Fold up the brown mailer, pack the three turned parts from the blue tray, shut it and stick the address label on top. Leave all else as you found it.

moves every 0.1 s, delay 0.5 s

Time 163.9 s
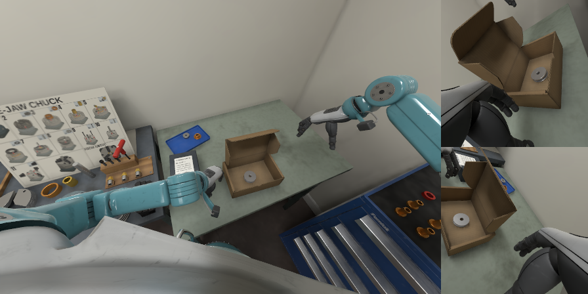C552 R586602338514598484436521574096t515490624i521604625m504603625e615564263 L492633312501600500457500410054t515486624i521418625m504417625e410601279 E514552

L483497559501497500500t500498500i500502500m500502500e501485521
L479500559t500496500i500503500
L478502558t500491499i500506499m500504499
L477503558t500499500i500501500m500501500
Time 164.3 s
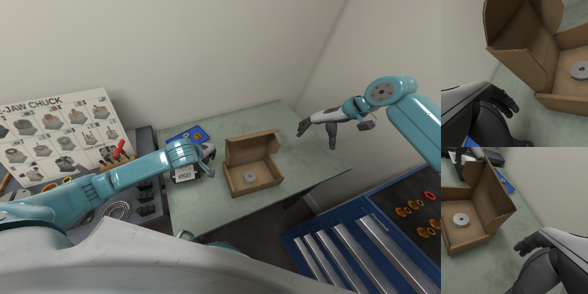C552 R586602338514598484436521574096t515490624i521604625m504603625e615564263 L486630337500600499465499407051t515486624i521420625m504420625e410596288 E514552

L477503558t500496500i500503500m500503500
L477504557t500504501i500498501m500501501
L478504553m500501500
L486502534t500503500
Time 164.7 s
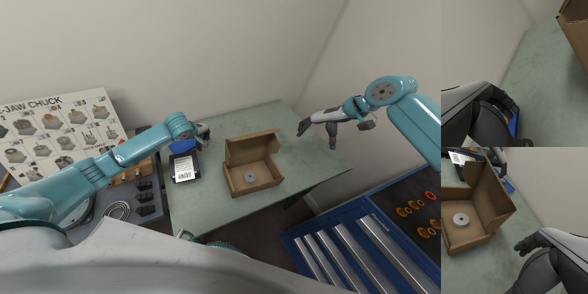C552 R586602338514598484436521574096t515490624i521604625m504603625e615564263 L478630362500600500467499406043t515481624i521424625m504422625e411589296 E514552

L495501512
hold
hold
hold
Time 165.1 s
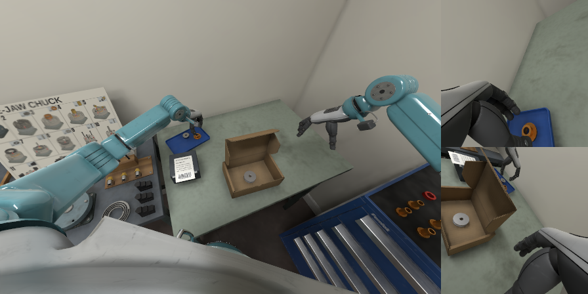C552 R586602338514598484436521574096t515490624i521604625m504603625e615564263 L469631385500600500467500406042t515481625i521425626m504424625e417584304 E514552

L500513500
L500526501i500501500
L501533500
L500531500t500499500m500501500
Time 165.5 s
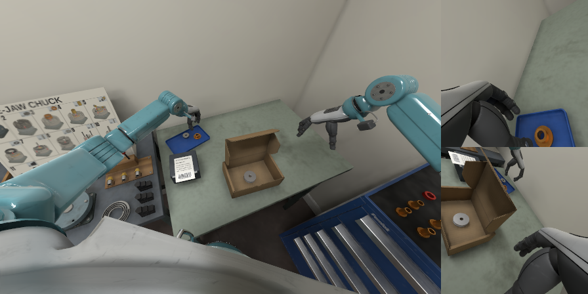C552 R586602338514598484436521574096t515490624i521604625m504603625e615564263 L467631389500600500467500406043t515482624i521424626m504424625e419583305 E514552

L500524500
L500517500m500499500
L501514500m500500501
L500513500
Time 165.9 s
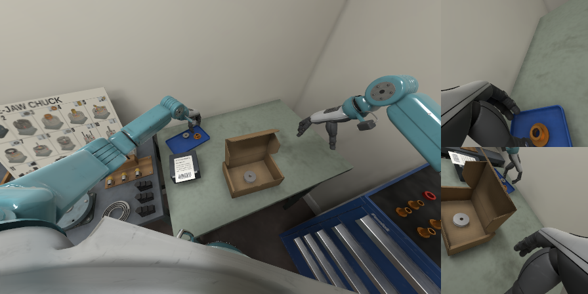C552 R586602338514598484436521574096t515490624i521604625m504603625e615564263 L467640389500600500467500406043t515482624i521425626m504424625e421585304 E514552

L500508500m500501500
hold
hold
Lt500498500i500504500m500503500
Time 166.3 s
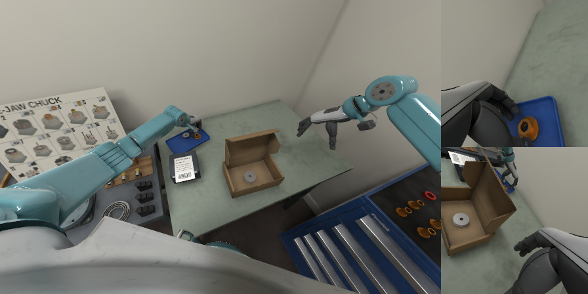C552 R586602338514598484436521574096t515490624i521604625m504603625e615564263 L467648389500600500467500406042t515481624i521425626m504424625e424587304 E514552

Lt500495500i500506500m500505500
Li500506500m500505500
Lt500496500i500507500m500505500
Lt500496500i500507500m500505500
Lt500496500i500507500m500505500
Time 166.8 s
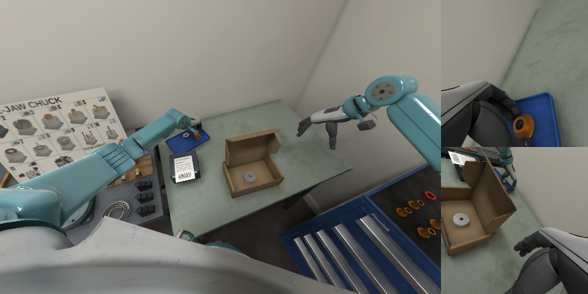C552 R586602338514598484436521574096t515490624i521604625m504603625e615564263 L467650389500600500467500406041t515481624i521425626m504425625e425587304 E514552

Lt500496500i500507499m500505500
Lt500501500i500507499m500505500
Li500502499m500505500
Lt501490498i500506498m500502499
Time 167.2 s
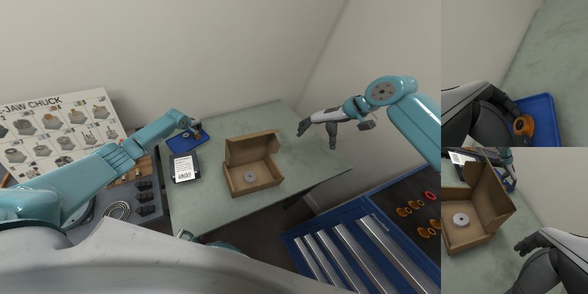C552 R586602338514598484436521574096t515490624i521604625m504603625e615564263 L467650389500600500467500406029t515476624i521433626m504432625e425587304 E514552

Lt502480495i499511496m500504497
Lt502473492i499516494m500506496
L500500500
L500492500t503479494m500503500
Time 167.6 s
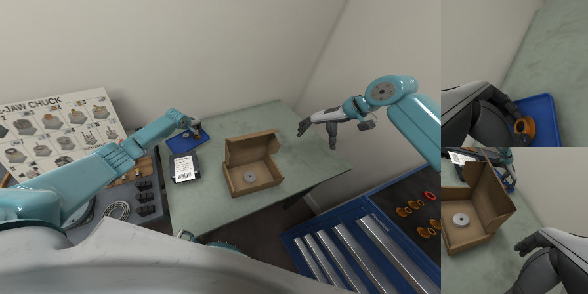C552 R586602338514598484436521574096t515490624i521604625m504603625e615564263 L467650389500600500467500406024t515477625i521438626m504437626e425587304 E514552

L500480500t504482495i499514495m500501500
L500465500
L499459500e486487505
L500471500t503480494i498516494m501502499
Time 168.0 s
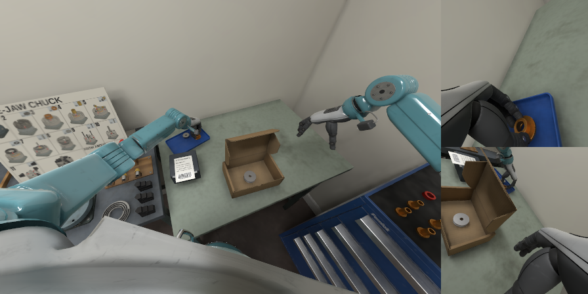C552 R586602338514598484436521574096t515490624i521604625m504603625e615564263 L467650389500600500467500406017t514473624i521439625m504441623e425587304 E514552

Lt504478493i498517494m501503499
hold
L500500501i499518493
Lt503478493
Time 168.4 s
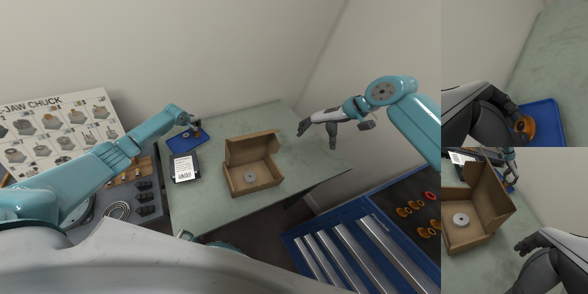C552 R586602338514598484436521574096t515490624i521604625m504603625e615564263 L467640389500600500467500406017t514472624i522439625m504441624e420585304 E514552

L505499489500503500500
L513497469500509500500
L519496454500514500500
L521496449499515500500
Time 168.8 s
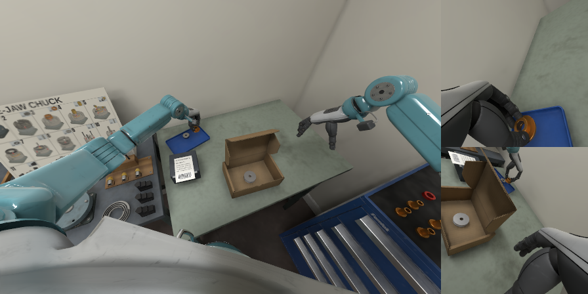C552 R586602338514598484436521574096t515490624i521604625m504603625e615564263 L467636389500600500467500406017t515472624i521438626m505442623e420584305 E514552

L522496448499513500500
L522496448499511500500
L521495448500507500500
L520494448
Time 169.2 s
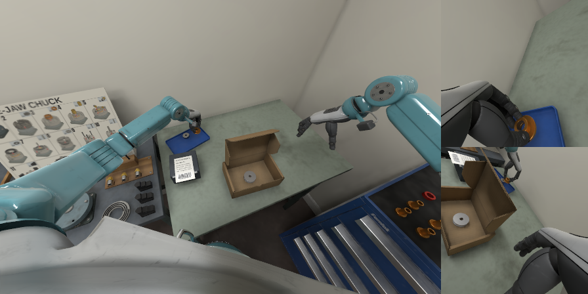C552 R586602338514598484436521574096t515490624i521604625m504603625e615564263 L471635381500600500459500409016t515472624i521439626m505442623e414586301 E514552

L520494448
L520494449e499510489
L520494449499498499500e503511490
L519494449
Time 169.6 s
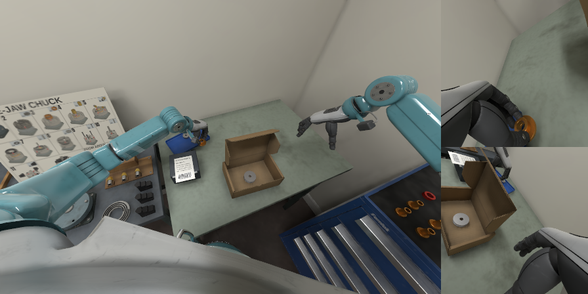C552 R586602338514598484436521574096t515490624i521604625m504603625e615564263 L480633359500600500444500417016t515472624i521439626m505442623e408589294 E514552

L520493449499498500500
L523493450
L529494456
L537495466500502500500
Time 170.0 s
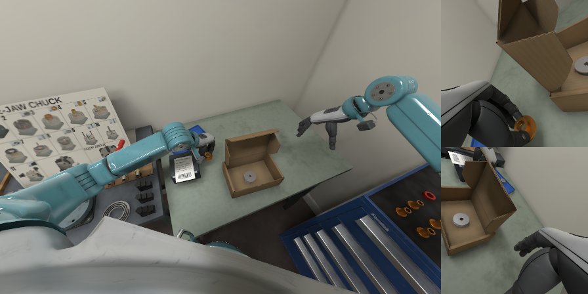C552 R586602338514598484436521574096t515490624i521604625m504603625e615564263 L488630338500600501444501417016t515472624i521439626m505442623e408593289 E514552

L545496482500500500500
L550498500499495500500
L552500514499490500500t501479493m500502499
L551501522500486500500e561497508
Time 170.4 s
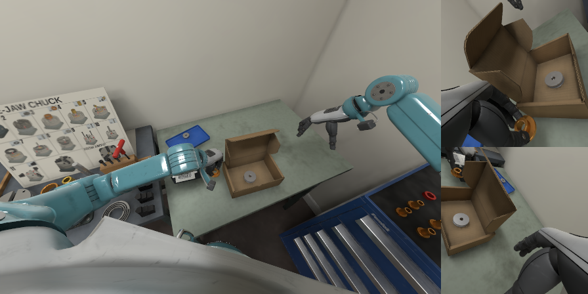C552 R586602338514598484436521574096t515490624i521604625m504603625e615564263 L497628317500600500446500416016t515472624i521439626m505442623e416600284 E514552

L550502525500483500500e559492507
L549503526500482500500e558487506
L545510525500484500500e549481510
L539521525501486499500e539475516
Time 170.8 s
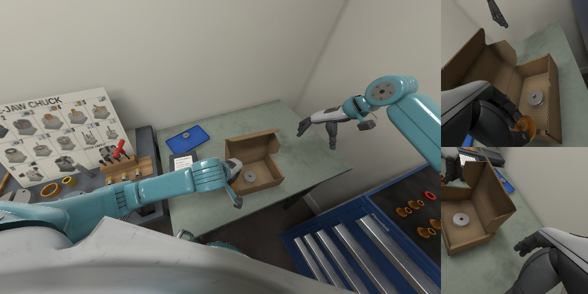C552 R586602338514598484436522574096t515490624i521604625m504603625e615564263 L516626312500600500449500414016t515472624i521439626m505442623e438605286 E514552

L528534523501489499500e525477516
L514545518501494499500e512484513
L503543511500497499500e503491509
L498529506500499499500e499495506
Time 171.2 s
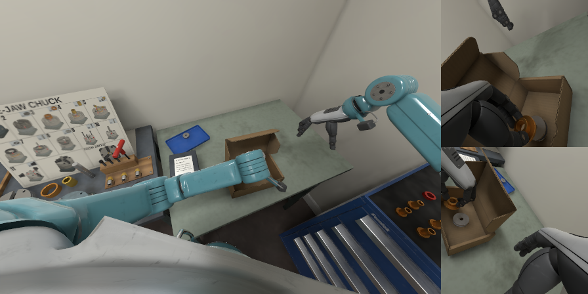C552 R586602338514598484436522574096t515490624i521604625m504603625e615564263 L537628322499600499471499404016t514471624i521439626m504442623e462600289 E514552

L498517502t504479493e499497504
L499512501e500498502
L499510501t502489497i500510497m500501500e500499501
L500505500t499500500i500501500m500500501
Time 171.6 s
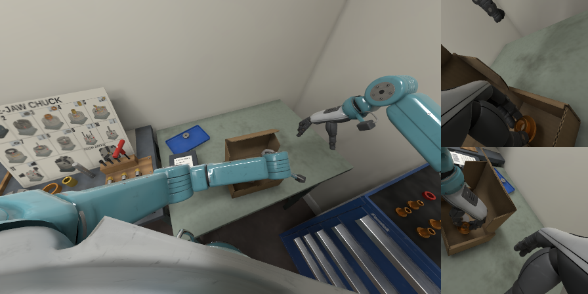C552 R586602338514598484436521574096t515490624i521604625m504603625e614564263 L547643330499600500483500401016t514471624i521439626m504442623e470592294 E514552

Lt499501500i500499500m500499500
Lt500501500i500498500m500498500
Lt500501500i500497500m500497500
Lt500502500i500497500m500497500
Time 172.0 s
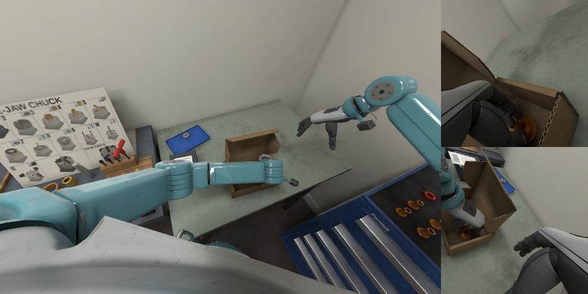C552 R586602338514598484436521574096t515490624i521604625m504603625e615564263 L546650331500600500484500401016t514471624i521438626m504442623e470591295 E514552

Lt501507500i500489500m500491501
Lt501506500i500488500m500490501
Lt501503500
Li500498500
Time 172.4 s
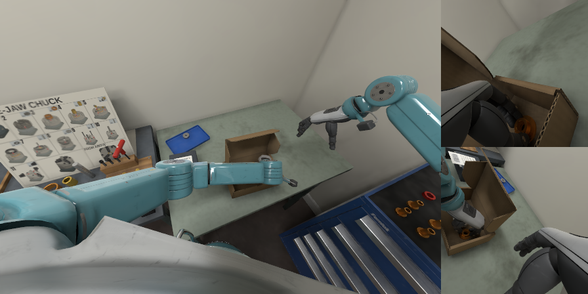C552 R586602338514598484436521574096t515490624i521604625m504603625e615564263 L546650331500600500484500401021t514474624i521437626m504439624e470591295 E514552

L500487499i500502500m500498500e498494508
L501465497e497481521
L496450493500502500500e490472530
L486450486500506500500e479477529
L472461480500510500500e465488523
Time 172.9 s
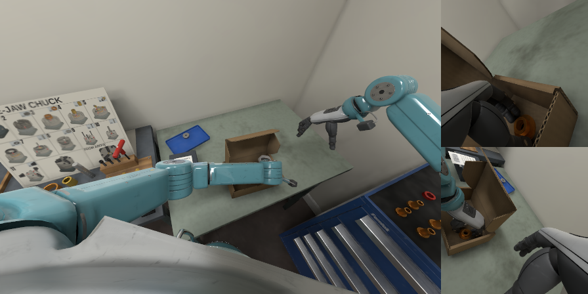C552 R586602338514598484436521574096t515490624i521604625m504603625e615564263 L546651330500600500484500401037t514480624i521425626m504429625e470591295 E514552

L459476475499514501500
L452488473499517501500
L449495472499519501500
L448498471500518500500
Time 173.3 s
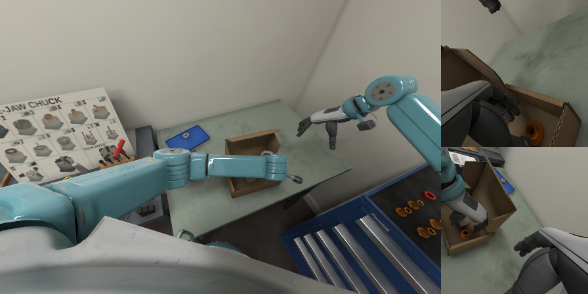C552 R586602338514598484436521574096t515490624i521604625m504603625e614564263 L545636328500600500482501402037t515479624i521427626m504428625e465583305 E514552

L448500471500517500500e440493499
L448503475499515501500t500502500i500498500m500497500
L448507483499511501500
L452507499499507500500t500503500i500497500m500497500
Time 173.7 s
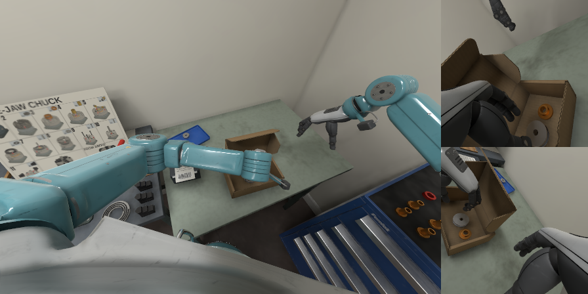C552 R586602338514598484436521574096t515490624i521604625m504603625e615564263 L529627318500600500462501408037t515479624i521428626m504428625e443582310 E514552

L457504522
L463501540i500498500m500499500e458470493
L468499549500500501500
L471497550t501501500m500499500
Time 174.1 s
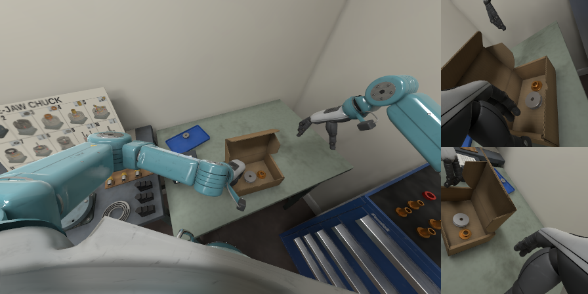C552 R586602338514598484436521574096t515490624i521604625m504603625e615564263 L507627307500600500442501419039t515480624i521427626m504426625e419579308 E514552

L471497550
L470497550i500499500m500499500
L470497550500501500500t500501500
L471497550m500499500
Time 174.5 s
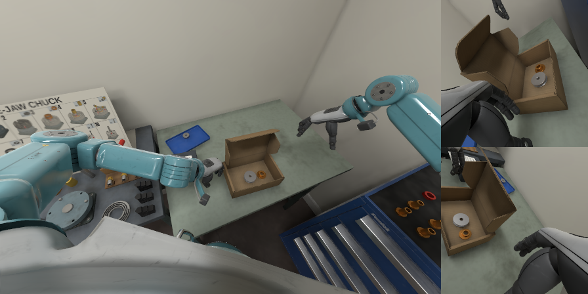C552 R586602338514598484436521574096t515490624i521604625m504603625e615564263 L489629320500600500438500421043t514482624i521424626m504424625e400569304 E514552

L471497550t500501500e497485502
L471498550t500502500i500499500m500499500e500486504
L471499550
L473502551t500502500i500498500m500498500
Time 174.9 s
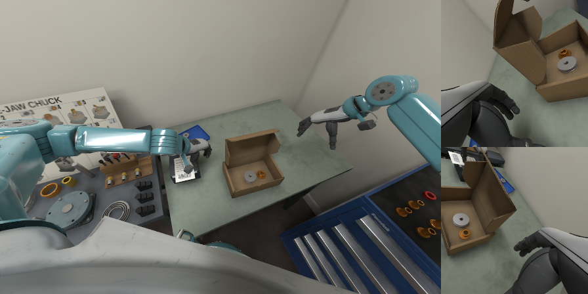C552 R586602338514598484436521574096t515490624i521604625m504603625e615564263 L478628338500600500438500422045t515483624i521423626m504423625e393561301 E514552

L475506551
L477511552t500503500i500497500m500497500
L478515552501501500500
L484513540
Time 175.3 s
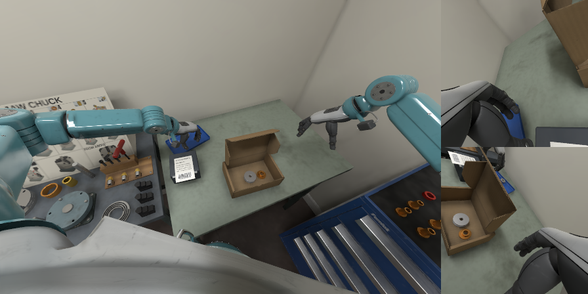C552 R586602338514598484436521574096t515490624i521604625m504603625e615564263 L466627359500600500437500422047t515484624i521422626m504422625e393556303 E514552

L492507520
hold
hold
hold
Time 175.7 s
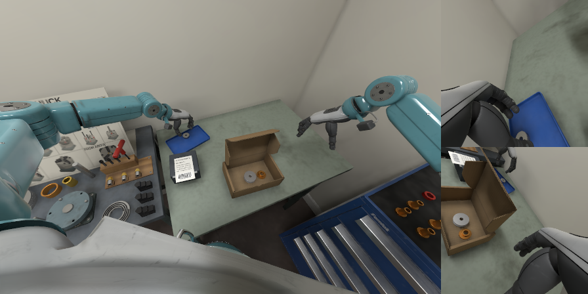C552 R586602338514598484436521574096t515490624i521604625m504603625e615564263 L455630381500600499437500422052t515486624i521420626m504420625e402558309 E514552

L500514500500502500500t500499500m500501500
L500526500500505500500m500500501
L500533499500506500500i500501500m500501500
L499531500500505500500t500499500m500501500
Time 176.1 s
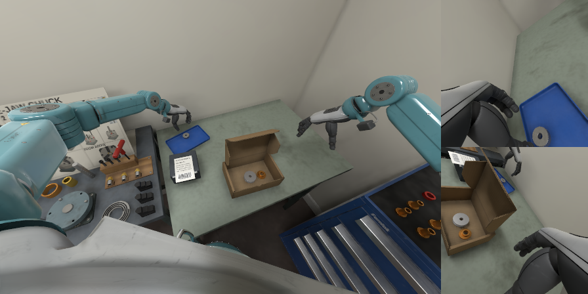C552 R586602338514598484436521574096t515490624i521604625m504603625e615564263 L452632389500600500437500423054t515488624i521419626m504419625e406560311 E514552

L499525500500503500500
L500517500
L500513500i500501500m500501500
L500512500
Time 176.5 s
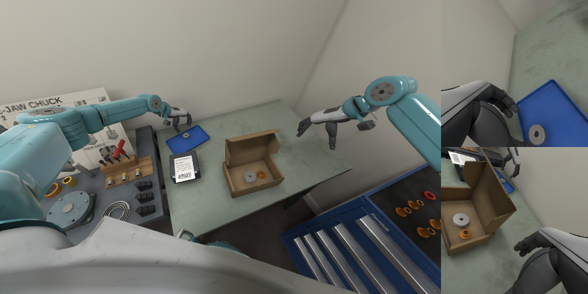C552 R586602338514598484436521574096t515490624i521604625m504603625e615564263 L452639389500600500433500426053t515487624i521419626m504419626e410566311 E514552

L500509500
hold
hold
Lt500497500i500503500m500503500
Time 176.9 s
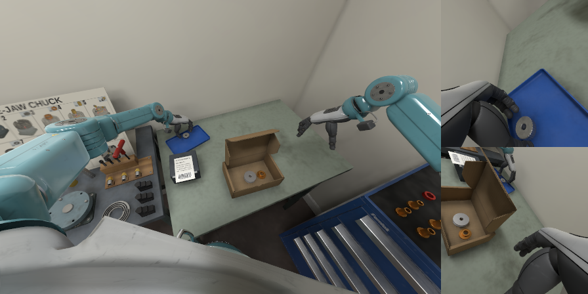C552 R586602338514598484436521574096t515490624i521604625m504603625e615564263 L452649389501600500430500428051t515486624i521420626m504420625e415571311 E514552

Lt500492500i500509500m500508500
Lt500488500i500512500m500512500
Lt500489500i500513500m500512500
Lt500490500i500512500m500512500
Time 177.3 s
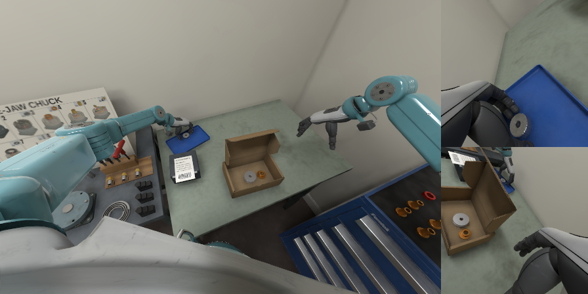C552 R586602338514598484436521574096t515490624i521604625m504603625e615564263 L452651389500600500431500428050t515486624i521421626m504421625e417573311 E514552

Lt500501500i500503500m500501500
Lt501491498i500506498m500501499
Lt502480495i499511496m500502498
L500499500t503474493i499515495m500506497
L500490500t502483496i499511497m500504498
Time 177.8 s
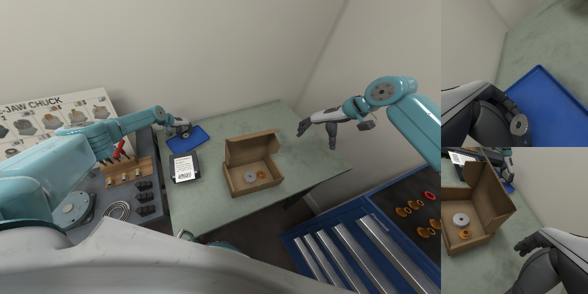C552 R586602338514598484436521574096t515490624i521604625m504603625e615564263 L452651389500600500431501428030t515477625i521431626m504433626e417573311 E514552

L500479500t502485496
L500466500e479476502
L500460500t502483495i500512496
L500471500t502481495i500513496m501505498
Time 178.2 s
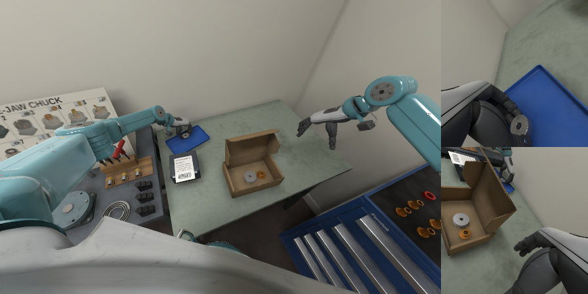C552 R586602338514598484436521574096t515490624i521604625m504603625e615564263 L452651389500600500431500428029t515477624i521433626m504433625e417573311 E514552

Lt502479494i499515495m501506498
L500499500t502478494i499516495
hold
hold
